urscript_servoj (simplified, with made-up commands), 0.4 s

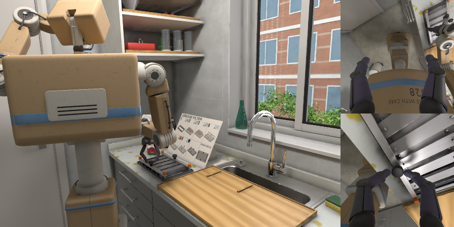R joints 5 11 -20 101 45 -107 75, 323 -282 66, -1 0 -100, -15 -99 0, 30, tips 0 -24 145, 0 23 146. L joints 148 -6 -103 89 -70 58 -81, 284 15 504, 0 0 -100, 0 -100 0, 126, tips 0 75 146, 0 -74 147. Torso joints 659. Base. Camera -926 -156 552, 97 -19 -17, -20 -98 -4
right: servoj([0.0929, 0.1844, -0.3544, 1.7593, 0.7811, -1.8671, 1.3092])
right: rq_move(195)
right: set_thumb([0.000, -0.024, 0.145])
right: set_index([0.000, 0.023, 0.146])
left: servoj([2.5773, -0.1117, -1.7915, 1.5450, -1.2155, 1.0039, -1.4107])
left: rq_move(0)
left: set_thumb([0.000, 0.075, 0.146])
left: set_index([0.000, -0.074, 0.147])
set_torso([0.659])
set_base([0.000, 0.000, 0.0000])

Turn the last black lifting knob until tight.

right: servoj([0.0709, 0.1579, -0.2712, 1.8121, 0.5675, -1.8926, 0.8109])
right: rq_move(186)
right: set_thumb([0.000, -0.026, 0.145])
right: set_index([0.000, 0.025, 0.146])
